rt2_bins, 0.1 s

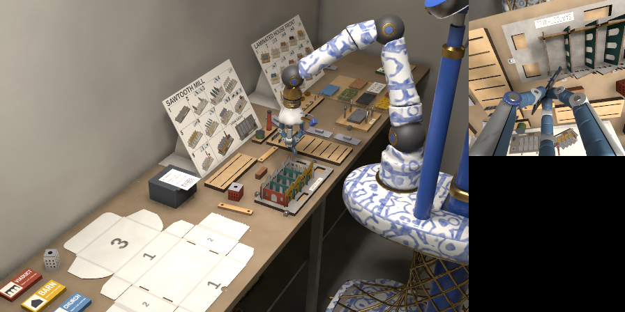R 426 84 104, 0 -2 -100, 65 76 -1, 0, tips 0 -10 146, 5 4 146, -7 4 145. Base. Camera -367 1712 1180, 45 -72 -53, -85 -53 -1

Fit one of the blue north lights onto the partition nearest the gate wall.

0 124 141 132 127 128 143 255 128 128 128 127 129 128 130 129 128 128 128 128
